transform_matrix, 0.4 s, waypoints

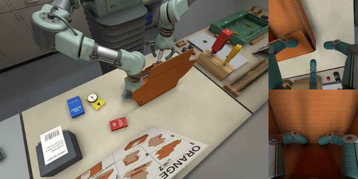R 521 -174 -3, 1 1 -100, 86 -50 0, 30, tips 0 -24 128, 17 11 128, -22 12 130. L 454 36 92, 3 -3 -100, -99 -14 -3, 64, tips 0 36 137, 41 -24 137, -31 -18 138. Base. Camera 807 -365 578, -46 30 -84, 54 84 1
right matrix: 0.505 0.863 0.007 0.521 0.863 -0.505 0.006 -0.174 0.009 0.003 -1.000 -0.003; gripper: 0.030; thumb: 0.000 -0.024 0.128; index: 0.017 0.011 0.128; middle: -0.022 0.012 0.130
left matrix: 0.135 -0.990 0.031 0.454 -0.990 -0.136 -0.030 0.036 0.034 -0.027 -0.999 0.092; gripper: 0.064; thumb: 0.000 0.036 0.137; index: 0.041 -0.024 0.137; middle: -0.031 -0.018 0.138
base: 0.000 0.000 0.000

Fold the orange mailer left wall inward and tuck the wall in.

right matrix: 0.503 0.864 0.002 0.519 0.864 -0.503 -0.002 -0.174 -0.001 0.003 -1.000 -0.017; gripper: 0.039; thumb: 0.000 -0.028 0.133; index: 0.024 0.014 0.133; middle: -0.023 0.013 0.133
left matrix: 0.064 -0.980 0.190 0.468 -0.979 -0.098 -0.176 0.021 0.191 -0.175 -0.966 0.068; gripper: 0.060; index: 0.036 -0.020 0.138
